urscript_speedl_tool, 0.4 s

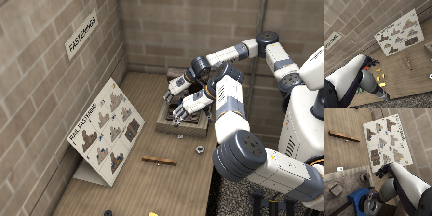R 8 1054 1247, -13 94 31, -92 0 -39, 58, tips 24 8 124, 24 81 125, 6 81 125, -10 40 66, -21 39 59. L 65 823 860, 0 100 0, 100 0 -6, 96, tips 15 12 123, 21 -106 124, 4 -106 125, -13 -107 122, -28 -104 102. Base. Camera 1223, -4 66 75, 100 6 0

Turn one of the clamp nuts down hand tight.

speedl(in_tool([-0.060, -0.085, 0.024, 0.00, 0.00, 0.00]), a=5) # right
rq_move(124) # right
set_thumb([-0.011, 0.008, -0.001]) # right
set_index([0.000, 0.000, 0.000]) # right
set_middle([0.000, 0.000, 0.000]) # right
set_ring([0.000, 0.000, 0.000]) # right
set_little([0.000, 0.000, 0.000]) # right
speedl(in_tool([0.000, 0.000, 0.000, 0.00, 0.00, 0.00]), a=5) # left
rq_move(0) # left
set_thumb([0.000, 0.000, 0.000]) # left
set_index([0.000, 0.000, 0.000]) # left
set_middle([0.000, 0.000, 0.000]) # left
set_ring([0.000, 0.000, 0.000]) # left
set_little([0.000, 0.000, 0.000]) # left
set_base([0.000, 0.001, 0.003])
